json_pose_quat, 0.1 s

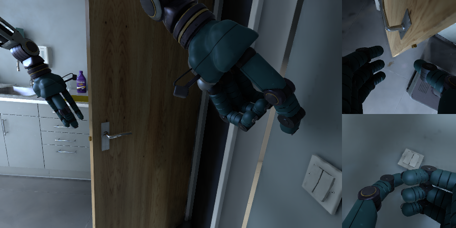R 176 -684 1316, -31 -72 -62, 89 0 -45, 0, tips 0 0 232, 37 18 173, 0 18 173, -37 18 173. L 731 -28 1078, 10 -46 -88, -88 -45 14, 73, tips 0 52 232, 37 -49 235, 0 -49 235, -37 -49 235. Camera -165 -450 1415, 96 -5 -29, -3 -100 9
{"right": {"position": [0.176, -0.684, 1.316], "rotation": [0.118, 0.567, 0.699, -0.420], "gripper": 0.000, "thumb": [0.000, 0.000, 0.232], "index": [0.037, 0.018, 0.173], "middle": [0.000, 0.018, 0.173], "ring": [-0.037, 0.018, 0.173]}, "left": {"position": [0.731, -0.028, 1.078], "rotation": [0.180, 0.834, -0.495, 0.166], "gripper": 0.073, "thumb": [0.000, 0.052, 0.232], "index": [0.037, -0.049, 0.235], "middle": [0.000, -0.049, 0.235], "ring": [-0.037, -0.049, 0.235]}}

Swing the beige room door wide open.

{"right": {"rotation": [0.119, 0.567, 0.699, -0.419], "middle": [0.000, 0.019, 0.174]}, "left": {"position": [0.677, -0.035, 1.083], "rotation": [0.137, 0.830, -0.516, 0.159], "index": [0.037, -0.048, 0.235], "middle": [0.000, -0.048, 0.235], "ring": [-0.037, -0.048, 0.235]}}
